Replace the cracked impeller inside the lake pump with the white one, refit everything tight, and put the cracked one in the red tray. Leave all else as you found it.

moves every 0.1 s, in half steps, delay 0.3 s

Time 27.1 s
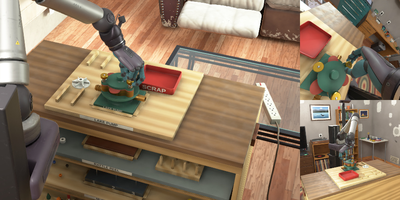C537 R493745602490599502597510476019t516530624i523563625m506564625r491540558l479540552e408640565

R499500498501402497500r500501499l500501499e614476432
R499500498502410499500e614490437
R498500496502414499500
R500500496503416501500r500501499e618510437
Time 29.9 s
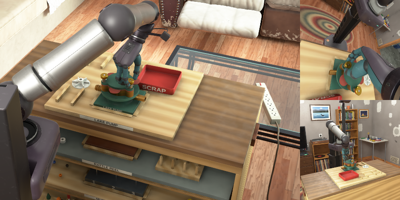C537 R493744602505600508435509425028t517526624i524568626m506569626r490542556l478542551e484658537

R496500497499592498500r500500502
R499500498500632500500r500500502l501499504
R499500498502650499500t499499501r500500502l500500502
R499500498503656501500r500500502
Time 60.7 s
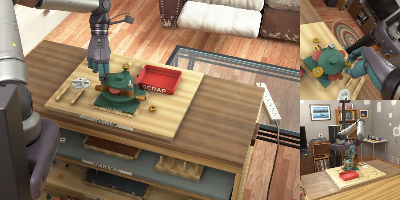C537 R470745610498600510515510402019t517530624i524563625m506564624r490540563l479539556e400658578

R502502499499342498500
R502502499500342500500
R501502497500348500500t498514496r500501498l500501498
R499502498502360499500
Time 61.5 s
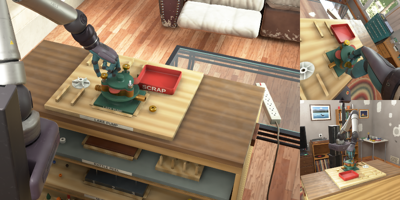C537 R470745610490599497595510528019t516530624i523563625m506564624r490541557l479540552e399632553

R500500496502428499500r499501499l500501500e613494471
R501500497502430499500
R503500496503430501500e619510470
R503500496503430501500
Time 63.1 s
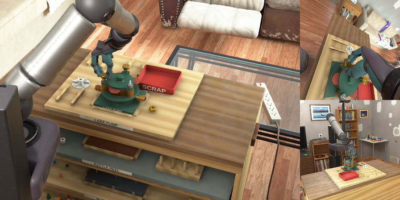C537 R470745610508600495416510553019t516529624i523563625m507564624r490543556l478542551e471639524

R502500495498344501500
R500500496498344501500t498513496i500494498
R500498496498370501500t499506498i500497499m500497499
R500500496498410501500t500499500i500501500m500499500
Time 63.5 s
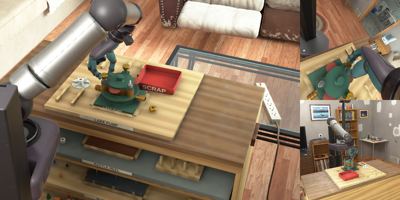C537 R470745610509600504405510469019t516530624i523563625m507565624r490543556l478542551e478650536

R500498496500450500500t500498500i499503500m500502500
Rt500497500i499504500m500504500
R499500498500492500500
Rt500498500i500502500m500501500
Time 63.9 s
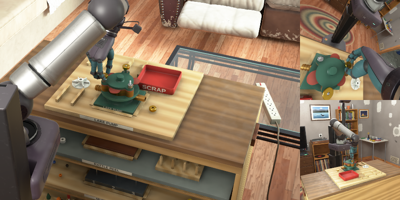C537 R470744610505600508446509416021t516529624i524564625m507565625r490543556l478542551e476654545

Ri500502500r500498502l500499501
Rt499498500m500500501r500498506l501498505
R498500496500512500500i501501500r500500505l500499503
R498500496500554500500m500501500r500500503l501498506
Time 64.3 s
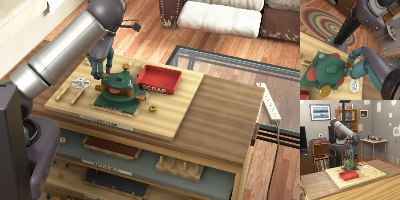C537 R470744610504600508451509413027t516526624i523568625m507568625r490542556l478542551e476655547

R498500496502602499500m500501500r500500502
R498500496502636499500r500500502
R499500498500652500500r500500502l500500502
R497500499501656502500t500500501r500500502
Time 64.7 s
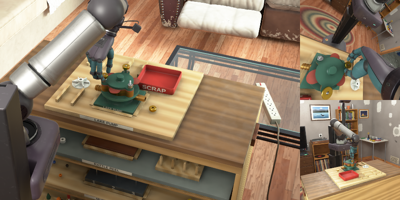C537 R470744610506600507439509421029t515525624i524569625m507569625r490541561l478540556e476655546

R498500501501658502500r500500502
R498498501501658502500l501500501
R499498498501658502500r500500501
R501500497503658501500r500499501
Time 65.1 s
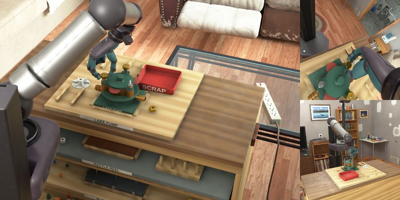C537 R470745610510600500401510493030t515524624i524569625m507569625r490541564l478539559e478650536

R501500497502658499500
R501500497502658499500
R503500496502652499500
R502500495504630498500
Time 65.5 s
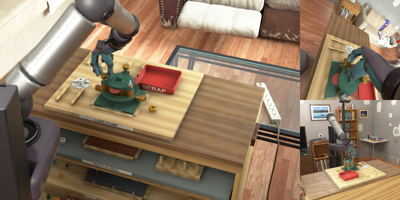C537 R470745610506599492431510572030t515525625i524569625m507569625r490541566l479539560e471638525

R502498495504604498500
R502498495504584498500e394482575
R503498496502576499500e394492579
R503498496502572499500
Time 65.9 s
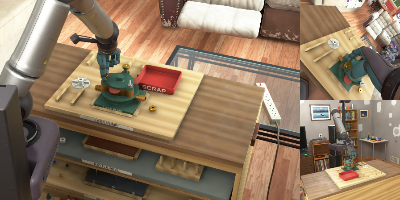C537 R470745610499599489506511599030t515525625i524569625m507569625r490540566l479539560e453627525

R503498496500570500500e383510589
R500498496499568498500e383518587
R500500496499568498500
R502502495499572498500e387536587
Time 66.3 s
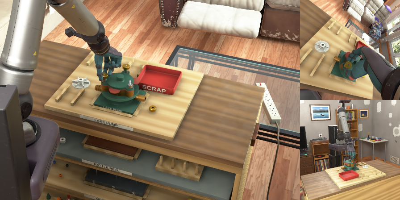C537 R470745610495600492547510588030t515525625i524569625m507569625r490540566l479539560e436623533

R503500496499586498500
R503500496499602498500e368566599
R501498497498618496500
R501498497498634496500e390598606
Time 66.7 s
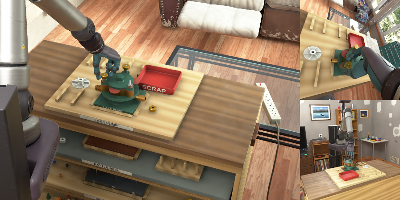C537 R470745610492599494577510563030t515525625i524569625m507569625r490540566l479539560e418624542

R500498496498648496500
R499500494499654498500
R499502494499658498500
R497504495500658500500
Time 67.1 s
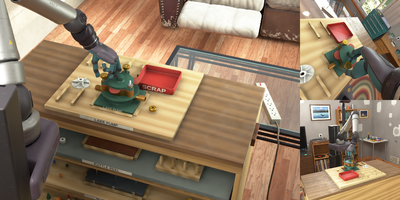C537 R470745610490599500599510501030t515525625i524569625m507569625r490540566l479539560e397633554

R497504495498658501500
R496504493499658503500
R496504493499658503500t500506500i500496500m500495500
R497504495500658504500
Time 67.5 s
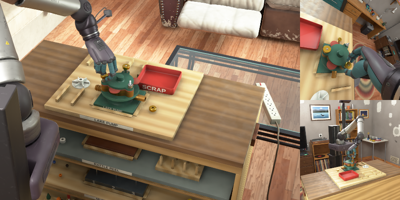C537 R470744610495600508564509424030t515525625i524569625m507569625r490540566l479539560e390648568

R498504496500630504500i500496500m500495500
R500502496500584504500t500503499i499500500m500499499
R502502495500512504500t502510497i499497499m499497498r500500498l500500498
R502504495499440503500t503516495i499494498m499494497r500500497
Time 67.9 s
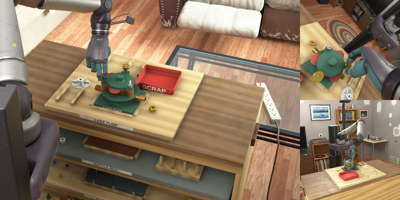C537 R470744610504599510482510402023t514528625i524566625m507566626r490540566l479539560e401658579

R502502495501386502500t504518495i499493498m499493498l501500497
R502502495500358500500i499493498r500500497l501501497
R502500495500348500500i499493498r500500497
R504500496500346500500l500500498
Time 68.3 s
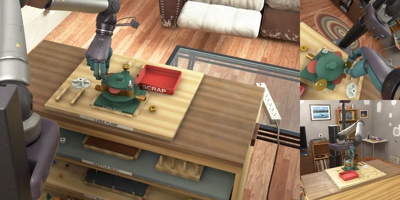C537 R470745610503600509478509403020t514530624i523565625m506564624r490540564l479539558e405660581

R505500497500344500500t501517494r500500497l500500498
R504500498499344498500
R504500498499344498500r500501497l500501498
R503500501499346498500
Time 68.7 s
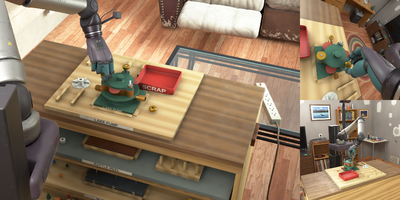C537 R470745610494599508558510419019t516530624i523565625m505563624r490540561l479540555e394652573

R503500501502352499500t500517495r500501498l500501498
R502500499502364499500
R500502500502376499500
R500500500502394499500t500517495r500501499l500501499
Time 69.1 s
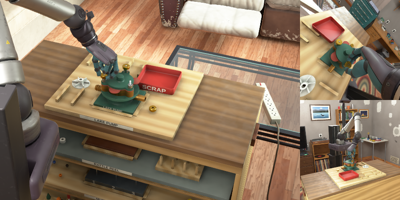C537 R470745610490599500599510493019t516530624i523565625m505563624r490541558l478541553e393638559

R500500500502410499500e621474465
R500500500503424501500
R499500498503430501500i499492498m501496498r500502499e615496472
R501500497501432502500
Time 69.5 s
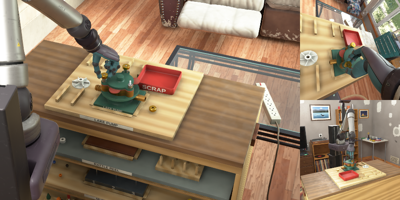C537 R470745610492599494581510557019t515530624i523565625m505563624r490541556l478541551e410626546

R501500497501430502500e619512470
R501500497501430502500
R499500498503430501500e611526476
R499500498503426501500
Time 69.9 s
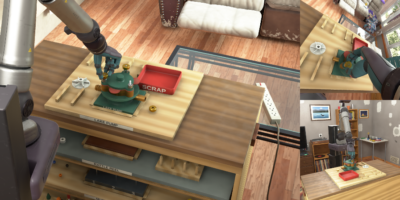C537 R470745610496600491552510585019t514530624i523565625m506564624r490543556l478542551e428623537

R499500498501410502500e617544480
R497500499501390502500
R497498499502370504500
R496498497504356503500
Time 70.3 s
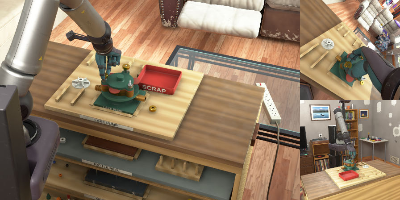C537 R470745610499599490515510598019t514530624i523564625m506564624r490543555l478542551e445624528

R498498496503350501500
R497498495501346502500e590596565
R497500495500344500500
R497500495500344500500
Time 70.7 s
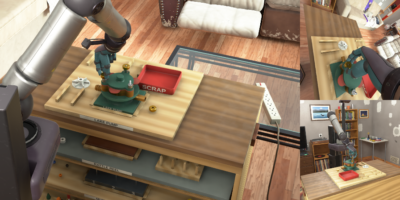C537 R470745610505600492446510584019t514529624i523564625m506563624r490543555l478542551e465633522

R499500494500344500500
R498500492497344499500
R499500494497344499500
R499500494496344497500t501515495m500495499
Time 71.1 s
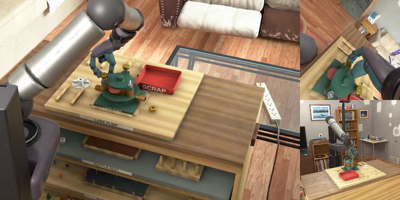C537 R470744610509600500401509513019t515530624i523565625m507564624r490543555l478542551e477646528

R499500494497370499500t501507498i499496499m500498499
R499500494499410498500t501500500i500501500m500501500
R500500496499452498500t500498500i500503500m500503500
R500500496t500497500i500504500m500504500
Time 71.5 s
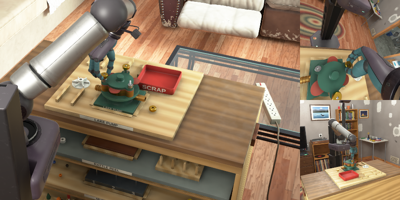C537 R470745610506600507427509432019t514530624i523565625m507564625r490543555l478542551e478654542

R500500496500492500500
R498500496500498500500i500501500
Rt500498500r500499502l500499501
Rr500498504l501498503
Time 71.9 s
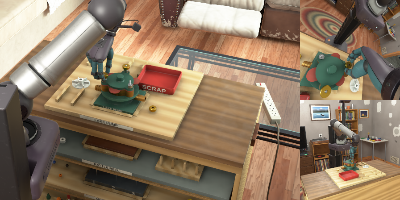C537 R470744610505600508450509414026t515527624i523568625m507567625r490543555l478542551e476655546

R499500498500512500500r500496505l501498506
R499500498500554500500i500501500m500501501r500498506l500500504
R499500498502602499500r500499504l500499503
R498500496502636499500l500500502
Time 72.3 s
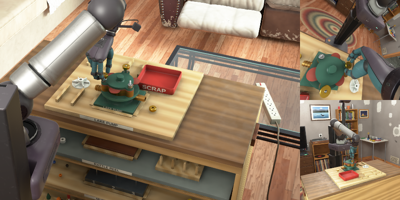C537 R470744610505600508451509413028t514525624i523569625m506568625r490542558l478540553e476655546

R498500496500652500500r500500502
R497500499501656502500r500500502l501500502
R498500501501658502500r500500502
R500498500503658501500r500500502
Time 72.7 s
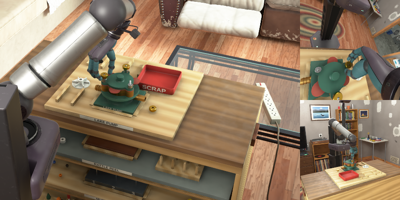C537 R470745610509599504413510451030t514525624i523570625m507569625r490540563l478540557e478653542

R500498500503658501500l500500501
R501498497503658501500
R501500497503658501500
R503500496502654499500
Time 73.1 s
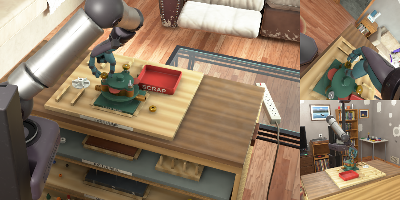C537 R470745610509599496407510536030t514525624i523570625m507569625r490540565l479539559e476645529

R503500496502646499500
R503500496502626499500
R502498495502602499500
R502498495502584499500e398480573
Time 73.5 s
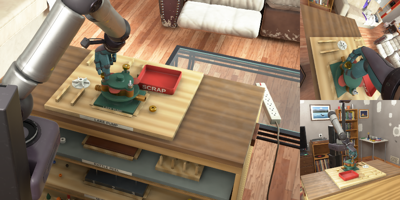C537 R470745610503599490468510594030t514525624i523570625m507569625r490540566l479539559e464632523

R502498495501574497500
R501498497501572497500e393498582
R501498497501570497500
R501498497502570499500
